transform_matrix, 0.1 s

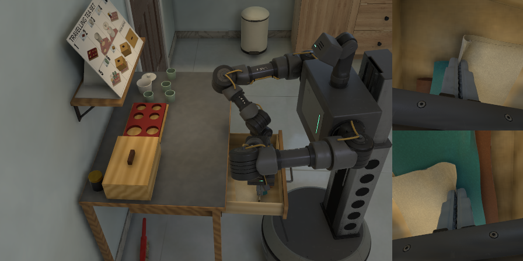R 311 -69 674, -1 0 -100, -98 19 1, 2. L 342 87 674, 0 0 -100, 98 -19 0, 2. Base. Camera 638 1167 2083, -3 -73 -68, -99 10 -6
right matrix: -0.190 -0.982 -0.005 0.311 -0.982 0.190 0.002 -0.069 -0.001 0.005 -1.000 0.674; gripper: 0.002
left matrix: 0.195 0.981 -0.001 0.342 0.981 -0.195 0.001 0.087 0.000 -0.001 -1.000 0.674; gripper: 0.002
base: 0.000 0.000 0.000

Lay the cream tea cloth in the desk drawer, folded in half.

right matrix: -0.191 -0.982 -0.005 0.311 -0.982 0.191 0.002 -0.069 -0.001 0.006 -1.000 0.674; gripper: 0.026
left matrix: 0.195 0.981 -0.001 0.342 0.981 -0.195 0.000 0.087 0.000 -0.002 -1.000 0.674; gripper: 0.026
base: 0.000 0.000 -0.001
